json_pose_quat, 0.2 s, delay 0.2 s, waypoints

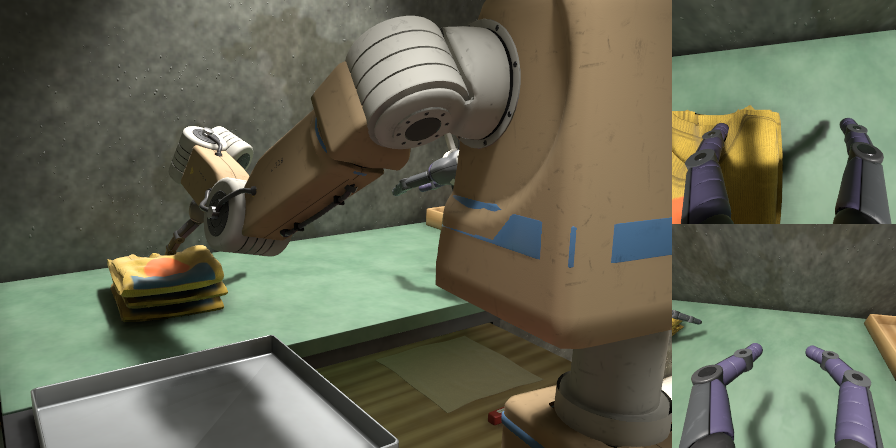R 513 -16 969, 87 21 -44, 23 -97 0, 50, tips 0 -33 146, 0 33 146. L 623 348 855, 55 3 -84, 5 -100 0, 126, tips 0 74 146, 0 -74 146. Base. Camera -462 561 1175, 89 -39 -24, -39 -92 1
{"right": {"position": [0.513, -0.016, 0.969], "rotation": [0.062, -0.842, -0.099, -0.527], "gripper": 0.050, "thumb": [0.000, -0.033, 0.146], "index": [0.000, 0.033, 0.146]}, "left": {"position": [0.623, 0.348, 0.855], "rotation": [0.009, -0.958, -0.025, -0.285], "gripper": 0.126, "thumb": [0.000, 0.074, 0.146], "index": [0.000, -0.074, 0.146]}, "base": [0.000, 0.000, 0.000]}

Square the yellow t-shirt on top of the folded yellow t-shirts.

{"right": {"position": [0.514, -0.016, 0.969], "rotation": [0.061, -0.844, -0.098, -0.523]}, "left": {"position": [0.622, 0.351, 0.854], "rotation": [0.011, -0.958, -0.029, -0.285], "thumb": [0.000, 0.075, 0.146], "index": [0.000, -0.077, 0.146]}}
